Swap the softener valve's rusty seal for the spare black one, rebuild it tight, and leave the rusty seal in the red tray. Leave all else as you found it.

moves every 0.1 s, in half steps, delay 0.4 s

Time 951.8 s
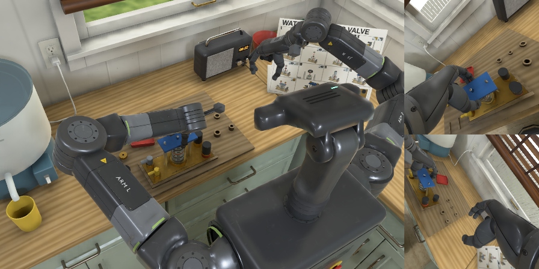C549 R558673466501600501412500548052t515513624i524580625m506581625r490540566l478539560e645657428 L492711430500600500552500415049t515485624i524421625m506421625r490459558l479460553e445640360

L471466471
L448486452r500499499l500499499e460488445
L428500436e448496426
L420502429
L415504425
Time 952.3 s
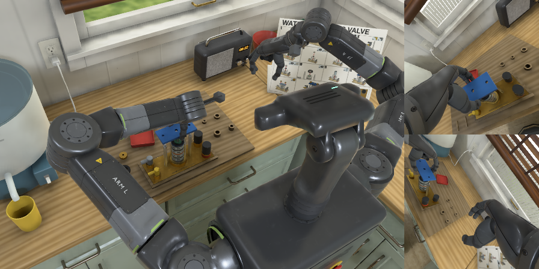C549 R558673466501600501412500548052t515513624i524580625m506581625r490540566l478539560e645657428 L489701428500600500552500415049t515485624i524421625m506421625r490458557l478459552e442635355

L417506425498498500500
L422524429
L428542432
L438566442
L452582456e482544451
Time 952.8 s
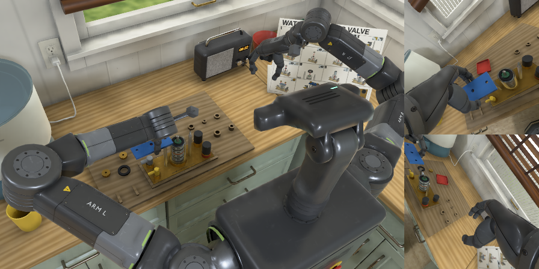C549 R558673465501600501412500548052t515513624i524580625m506581625r490540566l478539560e645657428 L469702410500600500552500415049t515485624i524421625m506421625r490458556l478458551e428636332

L467594469e487544472
L479594479e492542490
L490582488
L498564494
L500548498
